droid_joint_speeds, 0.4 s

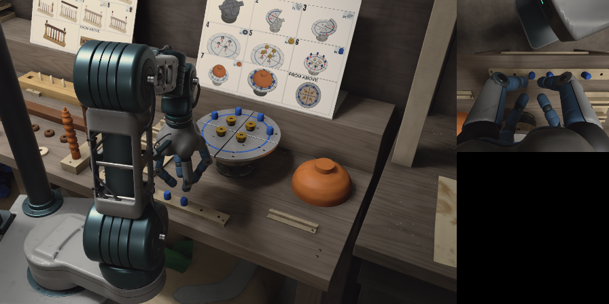R joints 20 -103 3 122 0 55 -29, 253 246 86, 0 0 -100, -38 92 0, 32, tips 0 -25 157, 25 0 157, 0 26 158, -25 0 157. Torso joints 572. Base. Camera 424 -576 786, -6 80 -60, 100 8 0

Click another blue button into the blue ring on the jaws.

[0.02, -0.03, 0.21, 0.22, 0.01, -0.44, 0.00, 0.80, 0.000, 0.000, 0.000, 0.000, 0.000, 0.000, 0.000, 0.000, 0.000, 0.000, 0.000, 0.000, 0.000, 0.000, 0.000, 0.000]
